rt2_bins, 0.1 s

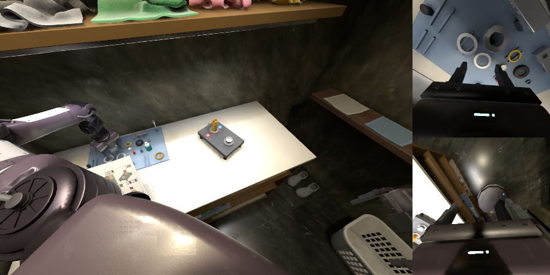R 355 -300 294, 0 0 -100, -87 -50 0, 110. L 254 674 62, -1 0 -100, 100 4 -1, 65. Base. Camera 120 39 688, 56 31 -77, 48 -88 0

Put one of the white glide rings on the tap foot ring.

0 128 128 128 128 128 128 0 128 128 127 128 128 128 104 128 128 128
